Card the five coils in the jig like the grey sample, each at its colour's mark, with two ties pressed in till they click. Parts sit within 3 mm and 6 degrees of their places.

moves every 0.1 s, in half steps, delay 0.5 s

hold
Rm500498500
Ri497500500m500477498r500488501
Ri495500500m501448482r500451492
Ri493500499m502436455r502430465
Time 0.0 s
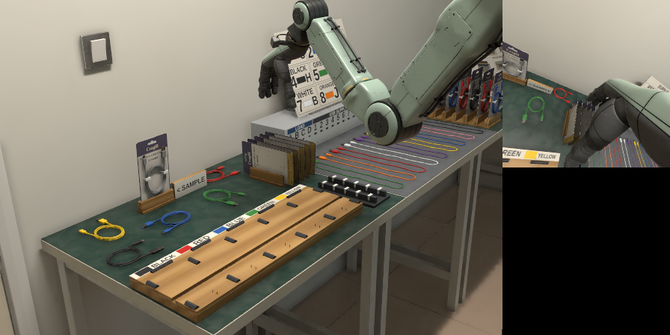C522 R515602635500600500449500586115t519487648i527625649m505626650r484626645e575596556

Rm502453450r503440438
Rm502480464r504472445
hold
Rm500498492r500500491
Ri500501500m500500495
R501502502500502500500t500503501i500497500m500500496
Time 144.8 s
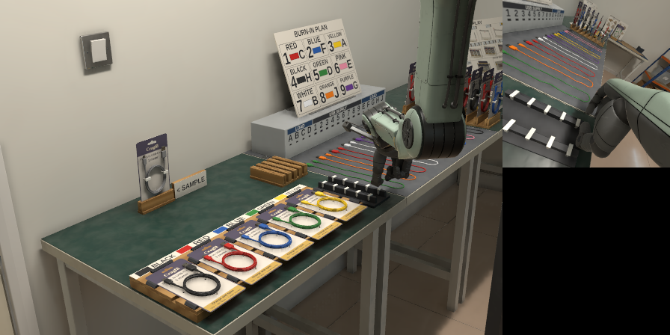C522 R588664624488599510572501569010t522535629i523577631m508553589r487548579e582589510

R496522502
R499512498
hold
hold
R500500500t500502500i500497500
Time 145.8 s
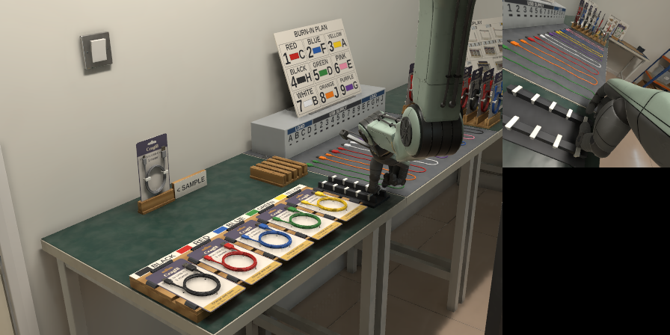C522 R586669625488599511572501569010t522536629i523577631m508553589r487548579e582588513

Ri500495500
Ri501495500
Rt500502499i500499499
Rt501505498i501497497m500500497r500500498
Rm500500496r500500496
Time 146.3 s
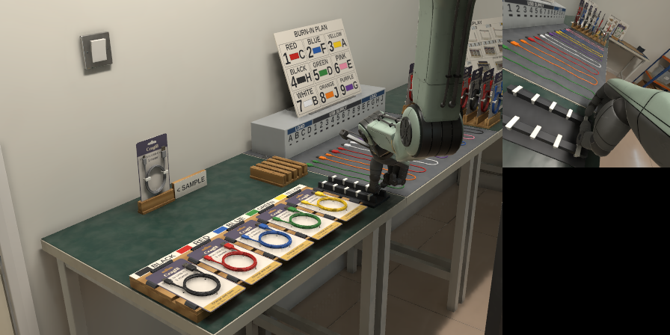C522 R586669625488599511572501569005t522537629i524570631m508553589r487548579e582588513

Rt501506498i501494497
Rt500506498i501493497m500500496r500500496
Rt500507497i501492496m500500496r500500497
R500486500t501508497m500500496r500500497
R497458499i502491496m500500496r500501497
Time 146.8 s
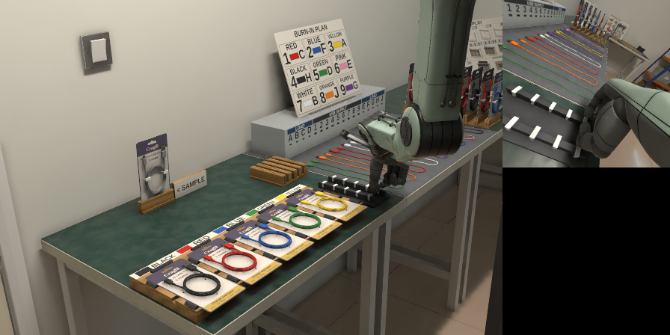C522 R586669625488599511572501569004t522537629i525568631m508553587r487548577e582588513

R479448490498500501500
R450462472496500505500t501508496m500500497r500501497
R427480459494498510500m500500497r500501497
R415492454494498510500
R412500451494498510500m500501498r500501498
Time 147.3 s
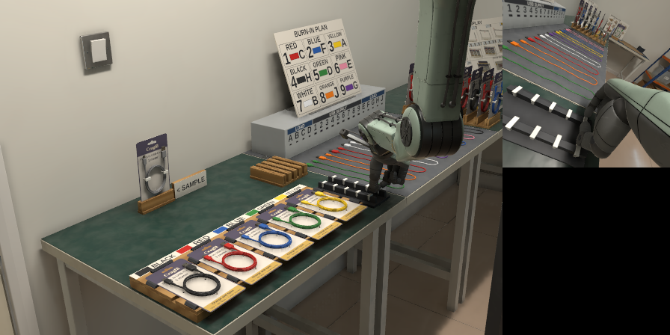C522 R586667625488599511572501569004t522537629i524568631m508553581r487548573e582589512

R411502449492498511500
R412502446491500509500
R413500446492500506500
R414500443492498506500
R415500440492498506500
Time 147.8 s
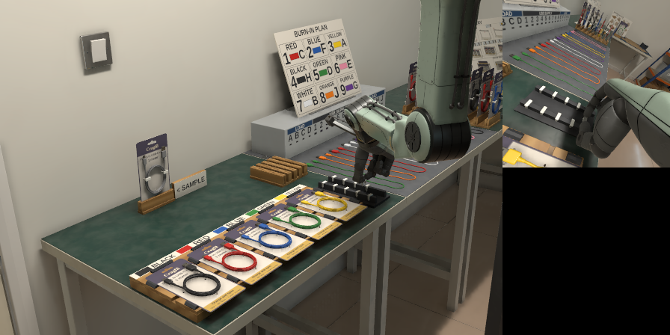C522 R568659616483598507572508569004t522537629i525567631m508553577r487550568e584588505

R417502439492500506500
R418502437491500505500
R420500436
R421500435495500503500
R422500432492500502500
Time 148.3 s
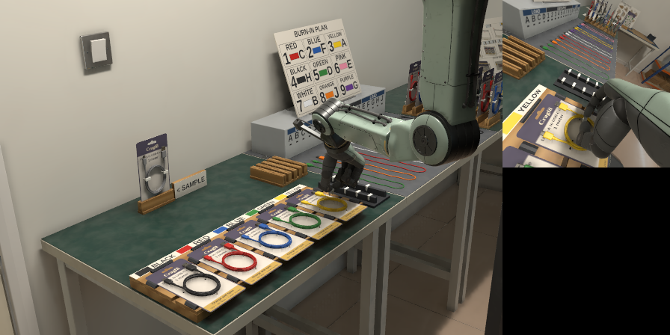C522 R542659598477597501571516569005t522537629i525567632m508554576r487551568e586588504

R421500430
R422500428496500500500
R426500426495500498500
R428500425
R429500424496500497500
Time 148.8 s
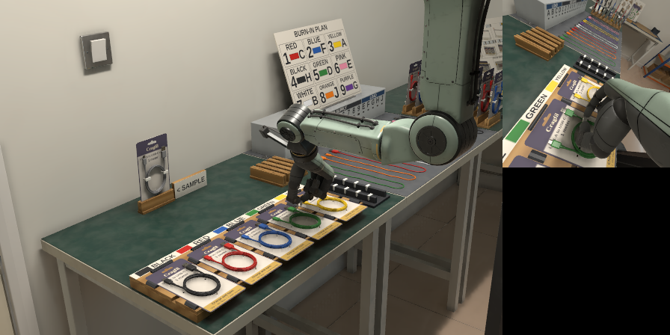C522 R522659582475597497571520567005t522537629i525567632m508554576r487551568e584589508

R430500421498500496500
R431500419
R435500417500500496500
R436500416502500495500
R436500416503498496500
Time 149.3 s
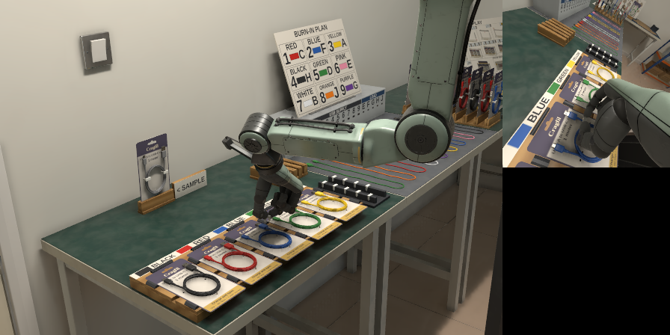C522 R500659560477597495572520567005t522537629i525567632m508554576r487551568e575588511

R440500414503498496500
R441500411503500496500
R443498410505500497500
R444498409507498496500
R446500408507498496500
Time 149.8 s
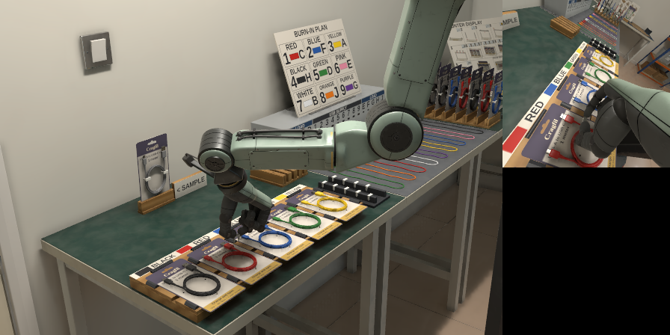C522 R482659537481598498572515567005t522537629i525567632m508554576r487551568e558586510

R456508424505498497500
R471522448504500498500
R485522472502500499500
R495510491
hold
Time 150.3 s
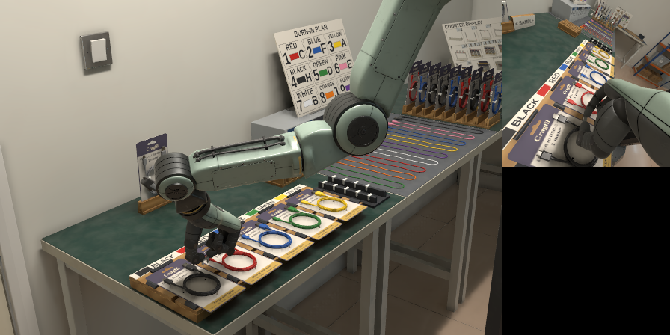C522 R466659512485599505572508569005t522537629i525567632m508554576r487551568e537577500

hold
hold
R495504503
R494510505
R496510505
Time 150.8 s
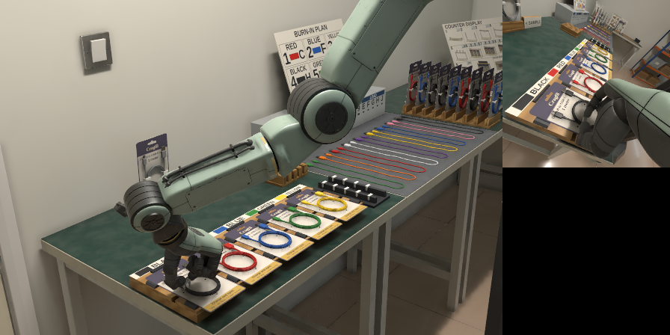C522 R462663505486599508572505569005t522537629i525567632m508554576r487551568e528572495

R499508503
R500508500
R500508500
hold
R500502500
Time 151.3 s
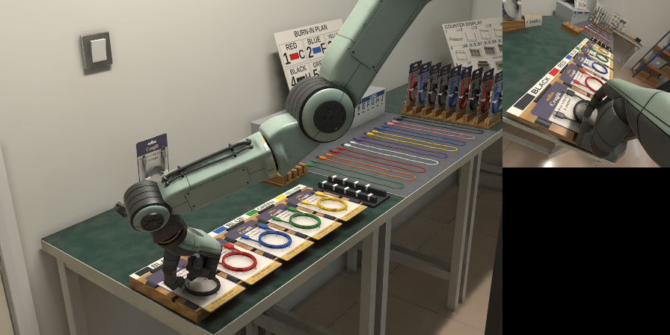C522 R461664505486599507572506569005t522537629i525567632m508554576r487551568e526570495

hold
R500500500i501493496r500501500
hold
R500504500
R500506500
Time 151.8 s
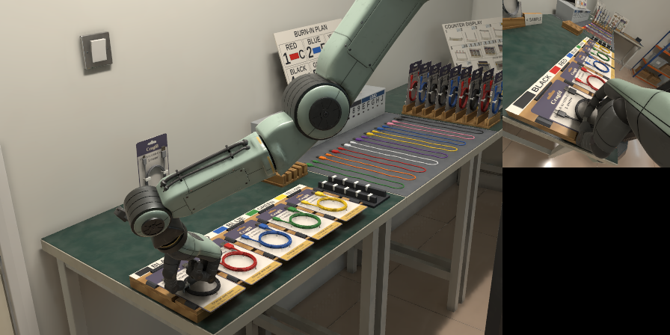C522 R461666505486599507572506569005t522537629i525567632m508554576r487551568e525570495

hold
R500504500
hold
hold
R500500500
hold
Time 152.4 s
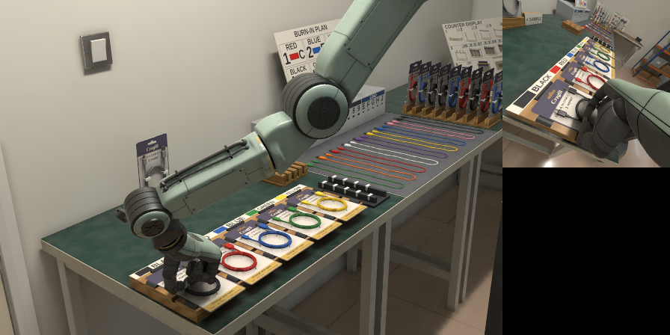C522 R461666505485599507572506569004t522537629i525568631m508554576r487552567e524569495

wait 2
Rt500505498i500495498
Rt500501500i500499500
Rt500499500i500501500
hold
Rt500498500i500502500
Rt500498500i500502500
Rt500496500i499505500m500499502r500499502
Ri499508499m500499507r500498506
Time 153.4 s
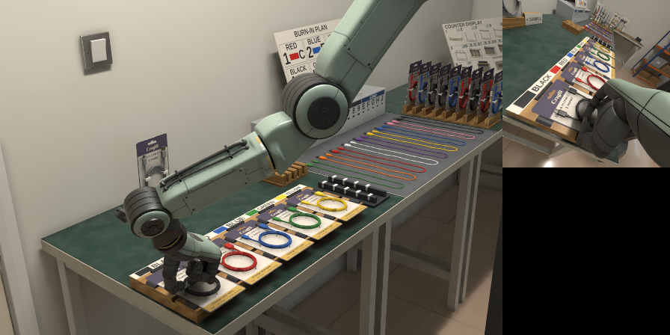C522 R461666505485599507572506569005t522537629i525568632m508554576r487552567e524569495

Rt500499500m500498509r500497508
Rt500501500m500499509r500498508
Rt500503500m499500506r500499506
Rm499501504
R501494502r500500502
R504476507498500501500
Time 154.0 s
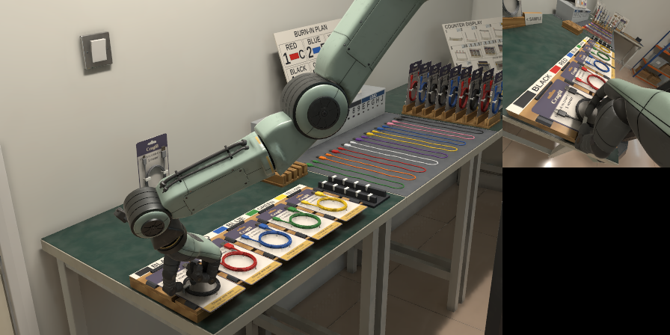C522 R461666505485599507572506569013t522533629i524577631m508552584r487549574e524569495

R507460510m500500501
R520466530496500502500
R537484559495500503500
R550496580492502502500
R557500590492502502500
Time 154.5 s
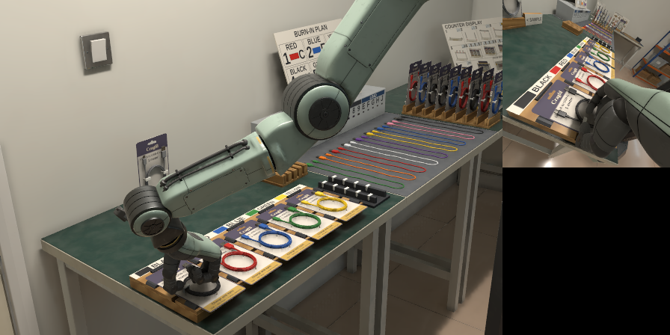C522 R461664506485599507572506569011t522535629i524578631m507553589r487548579e527571496

R561502592493500504500
R565502590496500505500
R565500588496500505500
R567500587497500504500
R569500586500502504500
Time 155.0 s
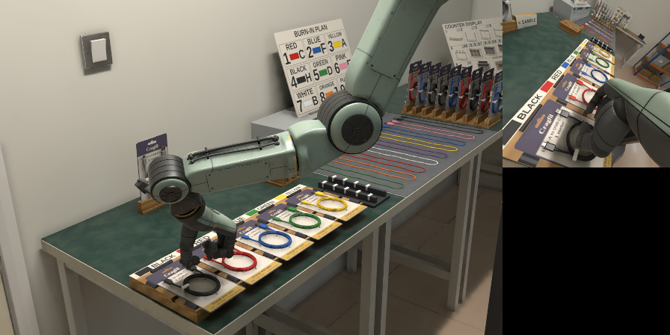C522 R472659522483599500573512568010t522536629i524578631m507552589r487548579e546582505

R572500582500502504500
R572500580502500504500
R576500578
R578500577504500503500
R579500574
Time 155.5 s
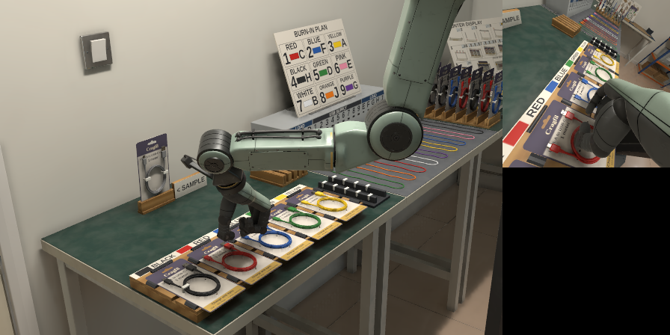C522 R492659549478598495572519567010t522536629i524578631m507553589r487548579e567587511

R580500573504500500500
R581500571507500501500
R583500570
R584500567508500498500
R585500564509500495500
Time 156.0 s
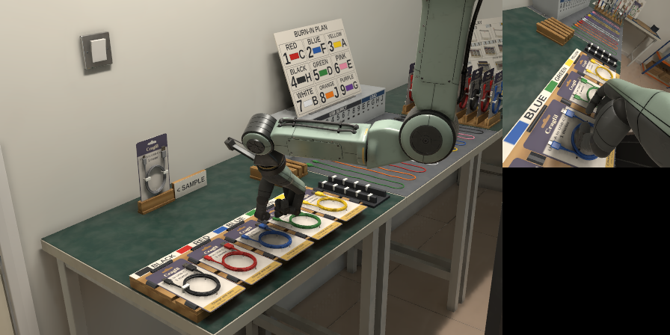C522 R511659568476597495571521567010t522536629i524578631m507553589r487548579e582589509

R588502562509500495500
R589502560509500495500
R590500557508502494500
R590498557509502491500
R591500554511502490500
